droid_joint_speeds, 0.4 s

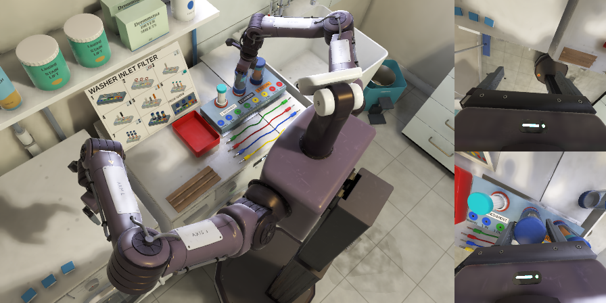R joints 101 61 -121 82 -60 7 94, 543 -408 147, 15 5 -99, 31 -95 0, 65. L joints -23 128 21 109 -72 30 129, 438 367 326, 0 0 -100, 0 -100 0, 110. Torso joints 852. Base. Camera -34 510 1320, 28 -43 -86, -79 -61 5

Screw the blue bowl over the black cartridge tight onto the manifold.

[0.05, -0.36, -0.18, -0.32, -0.25, 0.25, -0.22, 0.41, 0.01, -0.01, 0.00, 0.01, -0.01, -0.01, 0.00, 0.00, 0.001, 0.000, 0.000, 0.000]
